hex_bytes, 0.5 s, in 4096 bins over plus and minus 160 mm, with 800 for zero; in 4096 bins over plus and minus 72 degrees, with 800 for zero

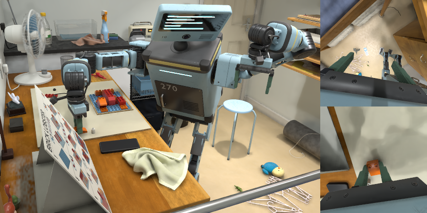R -306 617 1078, 0 100 0, -48 0 88, 31. L 378 418 1107, 0 100 0, -91 0 41, 110. Base. Camera 645, 2 42 91, 100 -5 0

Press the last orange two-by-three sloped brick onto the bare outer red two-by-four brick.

78C8426B27FF800864FEA800800800800800800000800800800
